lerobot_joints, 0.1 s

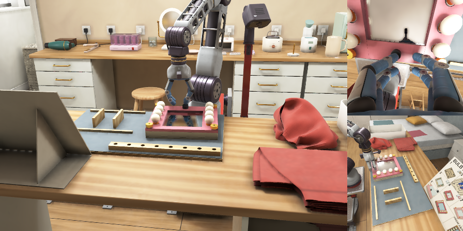R joints 23 -21 139 1 62 57, 538 -86 878, 1 1 -100, 17 -99 -1, 29, tips 19 -21 145, 18 24 147, -18 23 147, -18 -23 147. Torso joints 180. Base. Camera 1786 86 1314, -92 -15 -37, -15 99 -2
{"j1.pos": 22.6, "j2.pos": -21.3, "j3.pos": 139.3, "j4.pos": 1.2, "j5.pos": 61.6, "j6.pos": 57.0, "grip.pos": 23, "thumb_x.pos": 18.6, "thumb_y.pos": -21.1, "thumb_z.pos": 145.5, "index_x.pos": 18.4, "index_y.pos": 23.8, "index_z.pos": 146.6, "middle_x.pos": -18.4, "middle_y.pos": 23.2, "middle_z.pos": 146.6, "ring_x.pos": -18.4, "ring_y.pos": -23.3, "ring_z.pos": 146.8, "t1.pos": 179.6, "forward.pos": 0.0, "left.pos": 0.0, "turn_left.pos": 0.0}

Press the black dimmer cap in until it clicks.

{"j1.pos": 21.6, "j2.pos": -21.3, "j3.pos": 139.3, "j4.pos": -0.1, "j5.pos": 61.8, "j6.pos": 58.9, "grip.pos": 35, "thumb_x.pos": 18.6, "thumb_y.pos": -34.1, "thumb_z.pos": 148.4, "index_x.pos": 18.4, "index_y.pos": 29.8, "index_z.pos": 146.6, "middle_x.pos": -18.4, "middle_y.pos": 29.7, "middle_z.pos": 146.6, "ring_x.pos": -18.4, "ring_y.pos": -29.9, "ring_z.pos": 146.8, "t1.pos": 179.3, "forward.pos": 0.0, "left.pos": -0.1, "turn_left.pos": 0.0}
